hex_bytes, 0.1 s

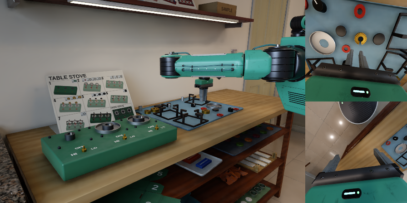R 776 86 1220, 0 100 0, -100 0 -8, 110. L 298 303 1263, -1 100 0, -78 -1 -63, 18. Base. Camera 381, 0 24 97, 100 0 0

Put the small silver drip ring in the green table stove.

8008008008008008000007E66C682A800800800D5C800800800
